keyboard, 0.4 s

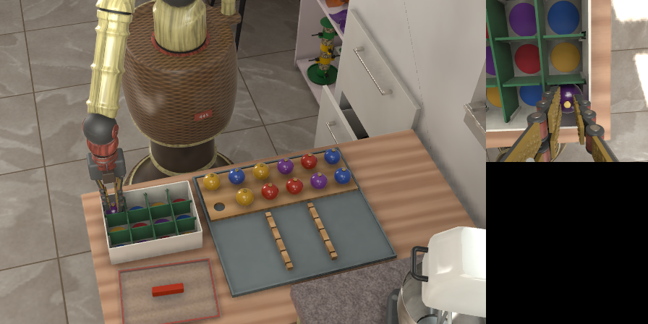R -309 1484 1234, 0 100 0, -97 0 -25, 17. Base. Camera 1557, 2 73 68, 100 -3 0

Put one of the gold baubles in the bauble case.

> d1 r1 s1 z2
